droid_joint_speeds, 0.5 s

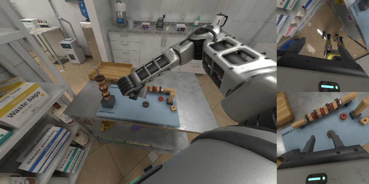R joints 94 33 -117 117 -125 94 138, 435 -203 153, 40 -46 -79, -75 -67 0, 54. L joints -5 124 35 120 133 -93 44, 299 271 422, 0 0 -100, 0 -100 0, 110. Torso joints 452. Head -26 47. Camera 112 -35 546, 62 -30 -73, -44 -90 0

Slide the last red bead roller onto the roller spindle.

[-0.18, 0.21, -0.10, -0.23, 0.00, 0.05, 0.35, 0.51, 0.00, 0.00, 0.01, -0.02, 0.01, -0.02, 0.00, 0.00, -0.006, 0.00, 0.00]
